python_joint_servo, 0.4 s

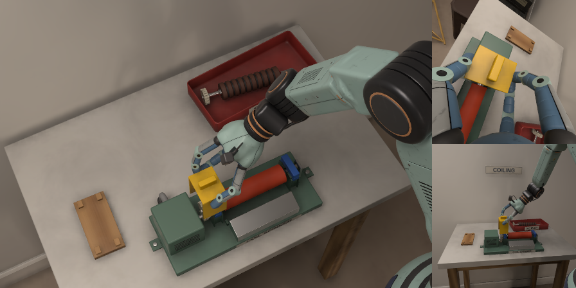R joints 34 24 119 77 49 -48, 472 -118 974, 53 47 -70, 66 -75 0, 46, tips 0 -59 149, 6 16 145, -5 17 144. Torso joints 279. Base. Camera 284 392 2109, 14 -45 -88, -96 -29 -1
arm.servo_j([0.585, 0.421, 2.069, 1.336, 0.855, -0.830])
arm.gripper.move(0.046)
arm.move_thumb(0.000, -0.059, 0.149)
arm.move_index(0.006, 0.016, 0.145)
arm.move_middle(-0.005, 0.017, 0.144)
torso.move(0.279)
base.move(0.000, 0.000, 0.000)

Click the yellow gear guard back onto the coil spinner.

arm.servo_j([0.577, 0.483, 2.075, 1.407, 0.836, -0.920])
arm.gripper.move(0.031)
arm.move_thumb(0.000, -0.009, 0.138)
arm.move_index(-0.009, -0.009, 0.129)
arm.move_middle(0.008, -0.008, 0.130)
